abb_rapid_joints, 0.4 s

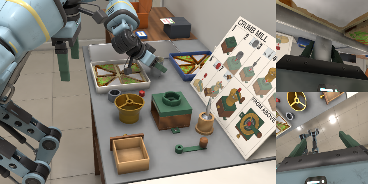R joints 155 67 -81 121 -57 115 -118, 354 -319 235, 0 0 -100, 0 -100 0, 110. L joints 140 6 -118 95 61 -87 -57, 614 71 36, 67 38 -64, -50 87 -1, 54. Torso joints 327. Base. Camera 516 -973 580, 1 84 -54, 100 1 4
T_ROB_R: MoveAbsJ [154.9,67.3,-80.9,120.9,-56.7,115.3,-117.6], vmax, fine, tool0;
T_ROB_R: g_MoveTo 110.0;
T_ROB_L: MoveAbsJ [140.2,6.3,-118.2,95.0,61.1,-86.9,-57.1], vmax, fine, tool0;
T_ROB_L: g_MoveTo 54.2;
Set_torso [326.9];
Set_base [0.0,0.0,0.0];

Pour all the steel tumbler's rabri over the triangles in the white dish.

T_ROB_R: MoveAbsJ [154.8,67.3,-80.9,121.0,-56.7,115.2,-117.6], vmax, fine, tool0;
T_ROB_L: MoveAbsJ [140.9,5.9,-119.0,94.9,61.7,-86.1,-56.7], vmax, fine, tool0;
T_ROB_L: g_MoveTo 85.2;
